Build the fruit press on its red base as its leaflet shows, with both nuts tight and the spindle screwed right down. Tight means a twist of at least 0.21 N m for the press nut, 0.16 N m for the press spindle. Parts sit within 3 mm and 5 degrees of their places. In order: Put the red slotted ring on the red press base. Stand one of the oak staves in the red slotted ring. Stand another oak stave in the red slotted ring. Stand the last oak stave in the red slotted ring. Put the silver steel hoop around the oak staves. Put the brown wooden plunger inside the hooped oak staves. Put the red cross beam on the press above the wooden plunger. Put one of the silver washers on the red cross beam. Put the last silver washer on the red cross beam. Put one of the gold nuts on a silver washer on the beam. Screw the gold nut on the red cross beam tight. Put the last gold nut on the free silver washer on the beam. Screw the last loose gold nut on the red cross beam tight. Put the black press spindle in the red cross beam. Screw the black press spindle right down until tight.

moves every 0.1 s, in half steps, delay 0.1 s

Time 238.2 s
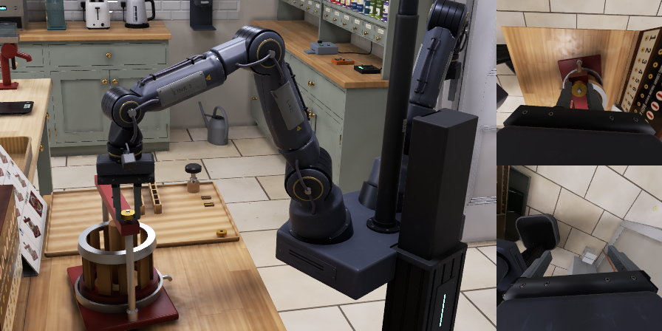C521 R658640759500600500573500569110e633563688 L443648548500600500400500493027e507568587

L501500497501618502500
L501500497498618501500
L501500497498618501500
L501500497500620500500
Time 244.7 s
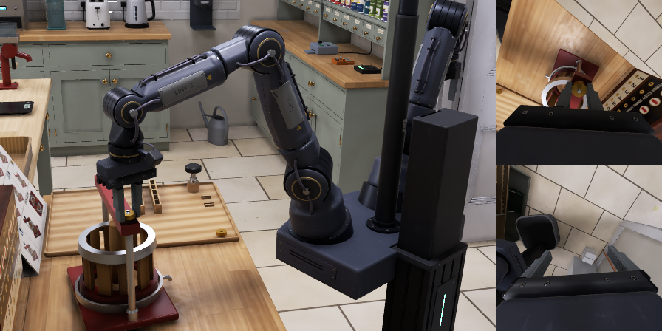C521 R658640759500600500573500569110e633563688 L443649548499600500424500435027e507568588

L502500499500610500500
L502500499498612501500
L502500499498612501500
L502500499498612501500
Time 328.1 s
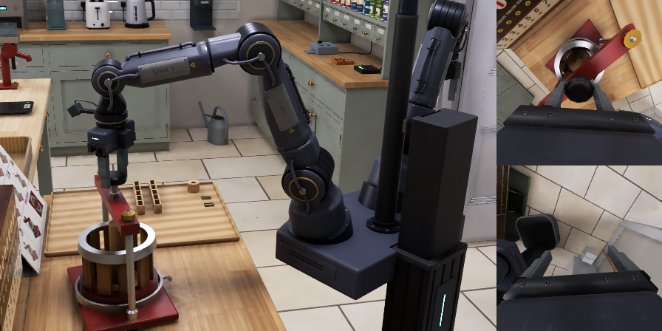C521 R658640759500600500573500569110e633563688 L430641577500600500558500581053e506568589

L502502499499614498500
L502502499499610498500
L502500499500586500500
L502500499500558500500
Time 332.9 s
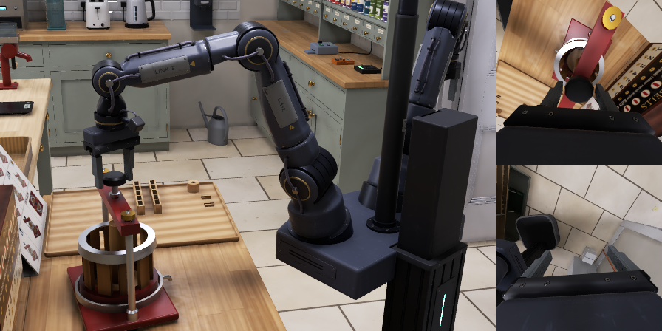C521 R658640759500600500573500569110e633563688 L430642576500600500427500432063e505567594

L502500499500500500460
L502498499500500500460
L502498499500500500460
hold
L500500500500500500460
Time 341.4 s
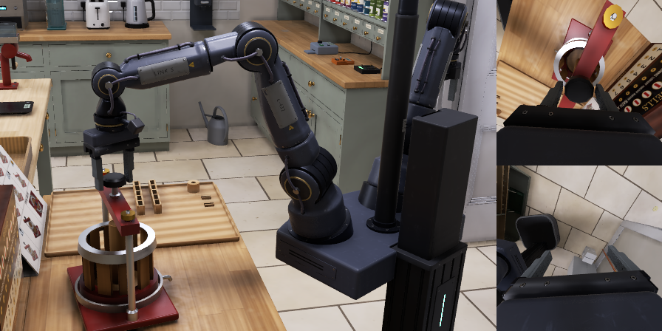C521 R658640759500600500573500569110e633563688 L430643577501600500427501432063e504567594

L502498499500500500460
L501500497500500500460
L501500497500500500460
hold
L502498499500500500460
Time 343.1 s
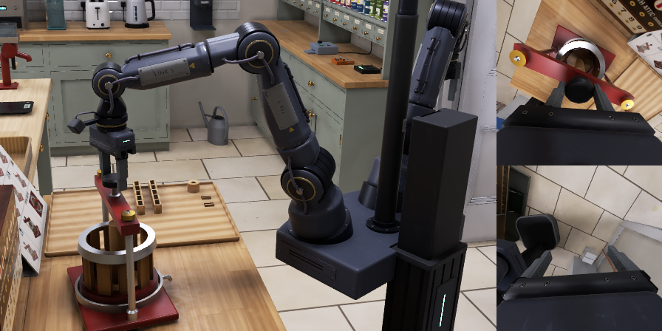C521 R657640759500600500573500569110e633563688 L430643576500600499439500579053e505567591

L503500501501624497500
L504500500501622497500
L504500498501620497500
L504500498501618497500
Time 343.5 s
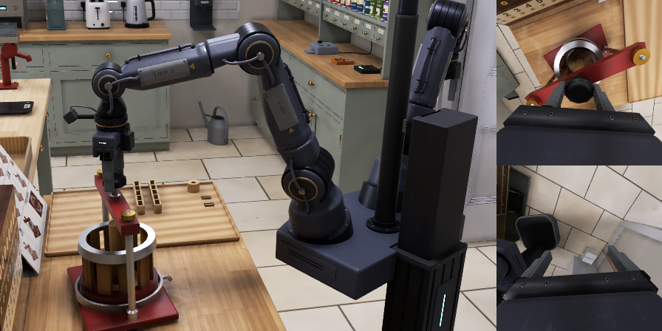C521 R657640759500600500573500569110e633563688 L430643577500600500524500597053e506568590

L504500498502602499500
L502500499502582499500
L502498499501562497500
L502498499501546497500
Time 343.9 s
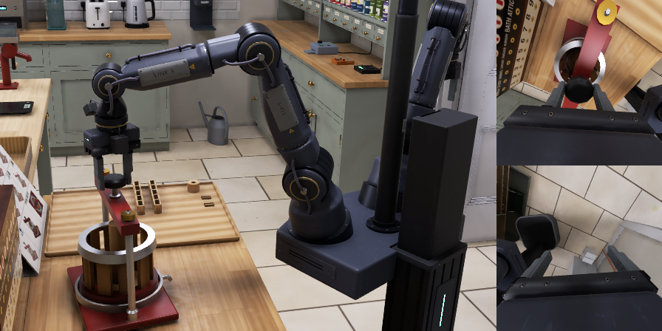C521 R658640759500600500573500569110e633563688 L430643577500600500583500556053e506568589

L502498499501534497500
L502498499501526497500
L502498499501516497500
L502498499501508497500
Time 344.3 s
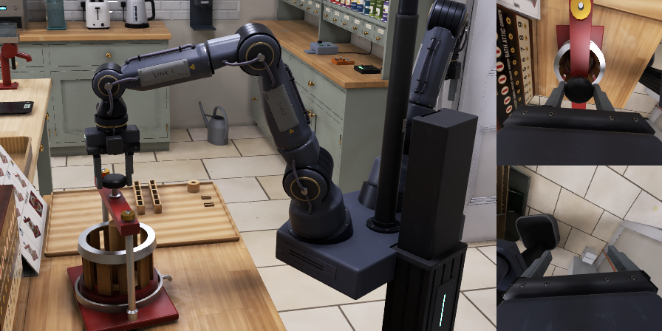C521 R658640759500600500573500569110e633563688 L430643577500600500595500532053e506568588

L502498499501506497500
hold
L502498499501506497500
L502500499500500500500
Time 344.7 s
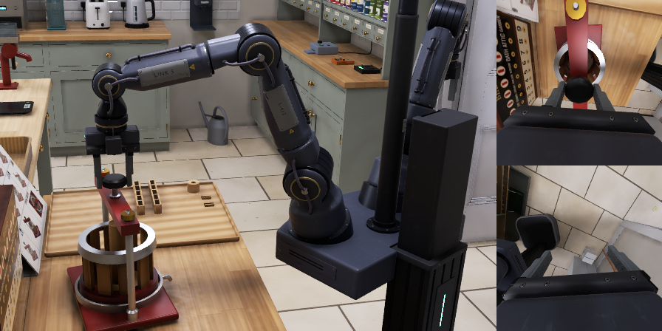C521 R658640759500600500573500569110e633563688 L430643577500600500596500528053e506568588

hold
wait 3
L502500499500504500500
L502500499500512500500
hold
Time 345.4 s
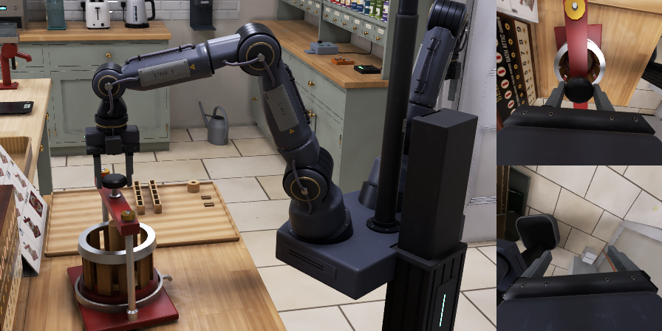C521 R658640759500600500573500569110e633563688 L430643577500600500596500527053e506568588

hold
hold
L502500499502504499522
hold
hold
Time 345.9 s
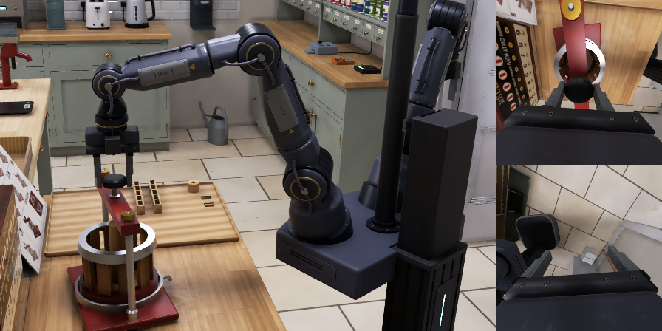C521 R658640759500600500573500569110e633563688 L430643577500600500597500522053e506568588

hold
hold
L500498500500500500500
L500486500500498500500
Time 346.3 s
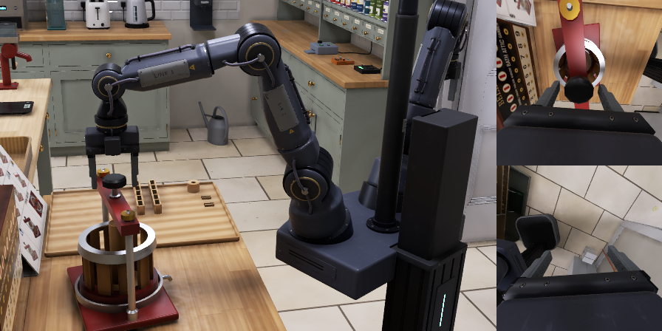C521 R658640759500600500573500569110e633563688 L430643577500600500598500522075e506568588

L501462497498496501500
L506436500498494501500
L519420503
L541424509
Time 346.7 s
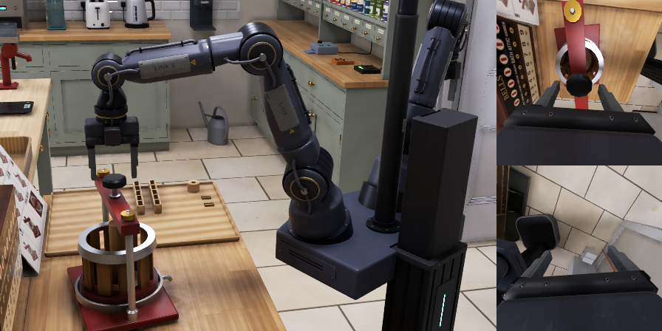C521 R657640759500600500573500569110e633563688 L431636577500600500597500524075e508567588

L569442515
L589464522
L599476525
L594486524
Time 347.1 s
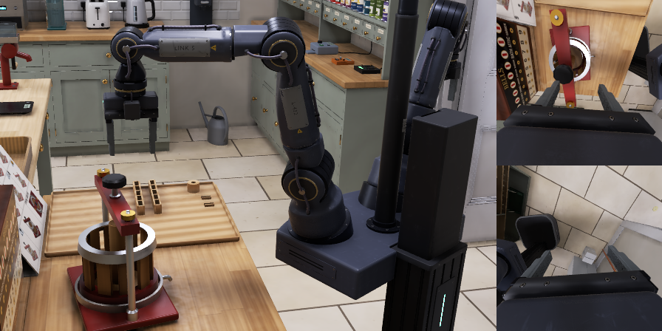C521 R658640759500600500573500569110e633563688 L443624580499600499597501525075e521564584

L582494521
L560506514
L533520508
L515524505
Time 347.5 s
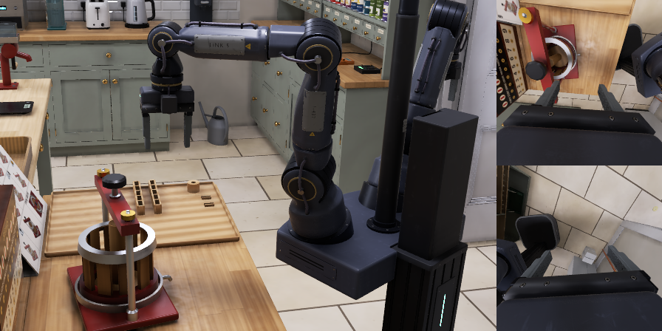C521 R658640759500600500573500569110e633563688 L460622584499600499597501525075e538564578

hold
hold
hold
hold
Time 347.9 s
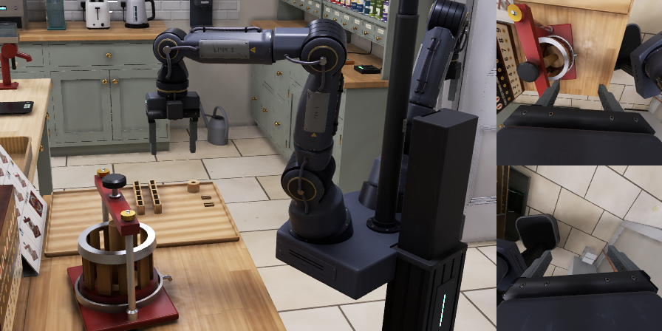C521 R658640759500600500573500569110e633563688 L462625585500600499597500525075e540564577

hold
hold
hold
hold
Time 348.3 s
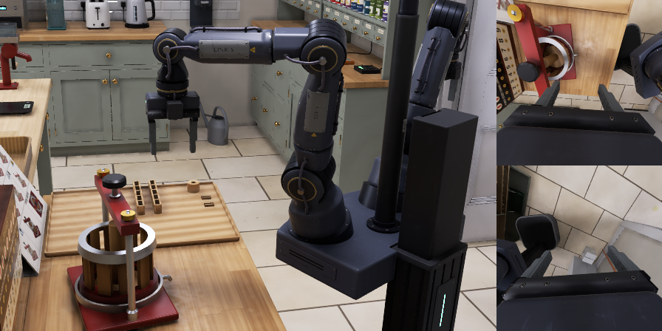C521 R658640759500600500573500569110e633563688 L462625585500600500597500525075e540564577

hold
hold
hold
hold
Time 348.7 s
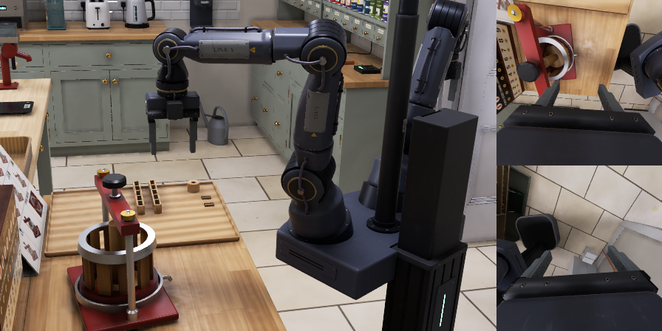C521 R658640759500600500573500569110e633563688 L462625585500600500597500525075e540564577

done
